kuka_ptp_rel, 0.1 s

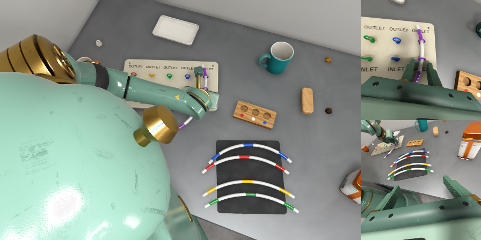R joints -2 50 -28 93 -85 51 -94, 352 -235 988, 29 78 -55, 91 -41 -9, 110. L joints 8 32 -43 87 15 -84 -61, 392 340 889, 41 44 -80, 73 -68 0, 30. Torso joints 559. Base. Camera 123 -71 1823, 15 36 -92, 88 -47 -4

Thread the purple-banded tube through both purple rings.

L: PTP_REL {A1 -0.12, A2 0.05, A3 0.07, A4 0.30, A5 0.07, A6 -0.25, A7 0.05}
